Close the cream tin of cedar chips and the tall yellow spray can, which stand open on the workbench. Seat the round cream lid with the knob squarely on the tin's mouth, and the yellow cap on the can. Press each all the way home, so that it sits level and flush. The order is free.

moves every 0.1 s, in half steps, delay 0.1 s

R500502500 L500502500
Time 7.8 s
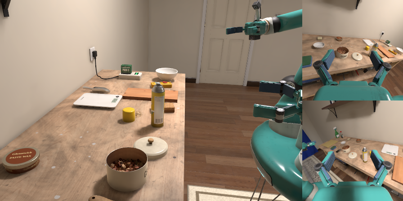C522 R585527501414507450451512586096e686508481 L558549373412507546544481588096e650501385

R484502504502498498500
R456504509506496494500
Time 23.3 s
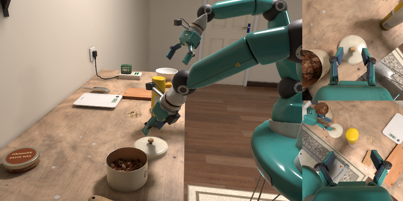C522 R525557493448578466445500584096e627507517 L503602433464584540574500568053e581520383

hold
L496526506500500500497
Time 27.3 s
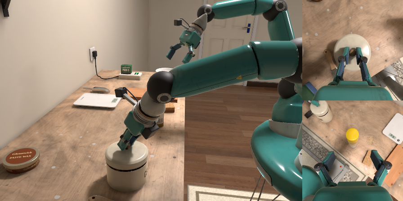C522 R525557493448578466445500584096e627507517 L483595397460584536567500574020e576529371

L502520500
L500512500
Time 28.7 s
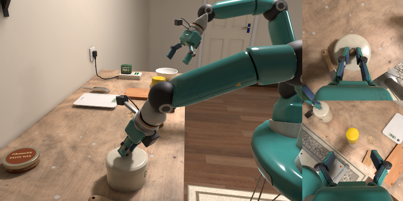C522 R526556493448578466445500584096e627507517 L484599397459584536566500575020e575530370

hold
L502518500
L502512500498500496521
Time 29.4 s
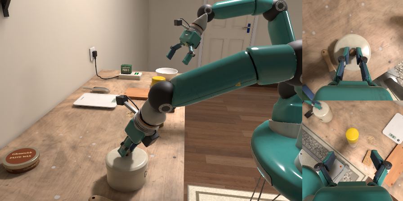C522 R525557493448578466445500584096e627507517 L483599397459584536566500575020e575530371

hold
hold
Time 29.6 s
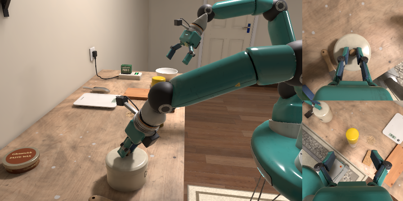C522 R525557493448578466445500584096e627507517 L483600397460584536566500575031e575530371

L502504502
L502498500500500500519
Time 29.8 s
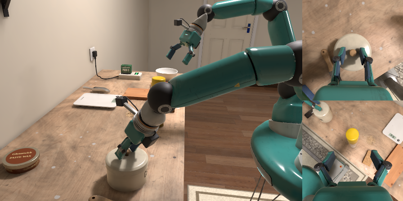C522 R525557493448578466445500584096e627507517 L483600397460584536566500575041e575530371

L506476498
L510448492500500500538
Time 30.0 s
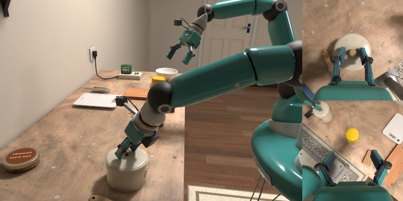C522 R525557493448578466445500584096e627507517 L484600397460584536566500575051e576529371

L525426479
L541422465500500500523
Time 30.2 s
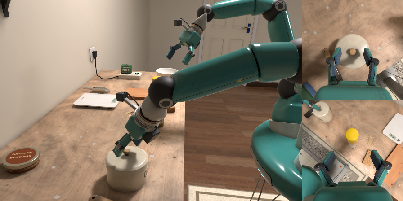C522 R525557493448578466445500584096e627507517 L485593396460584536566500575077e579526370

L555438453
L561458447500500500504
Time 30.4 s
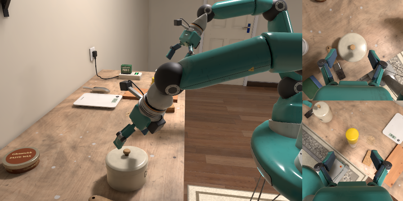C522 R525557493448578466445500584096e627507517 L490584391460584536566500575093e586521367

L551476455
L535488469
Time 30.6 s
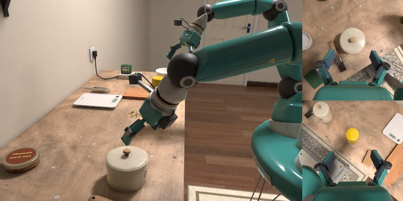C522 R525557493448578466445500584096e627507517 L496580385459584535566500575096e591518365

L518496486
L506500496
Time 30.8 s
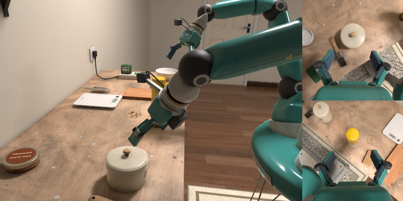C522 R525557493448578466445500584096e627507517 L499579383459584536566500575096e593517364

hold
hold
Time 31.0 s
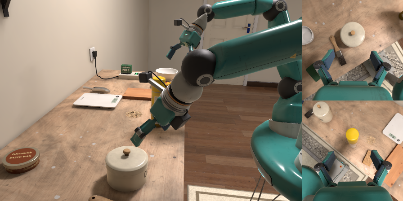C522 R525557493448578466445500584096e627507517 L500579383460584536566500575096e593517364

hold
hold
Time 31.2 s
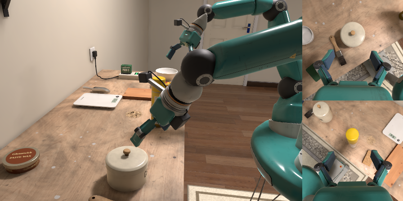C522 R525557493448578466445500584096e627507517 L499579383460584536566500575096e593517364

hold
hold
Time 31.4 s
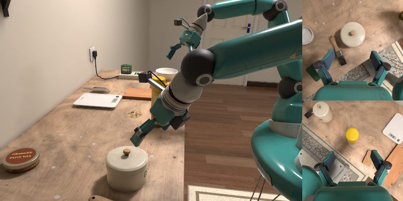C522 R525557493448578466445500584096e627507517 L499579383460584536566500575096e593517364

hold
hold
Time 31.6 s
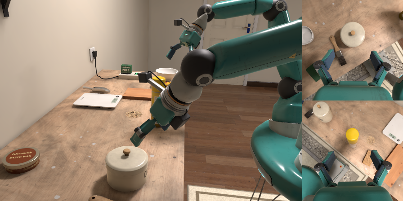C522 R525557493448578466445500584096e627507517 L499579383460584536566500575096e593517364

done
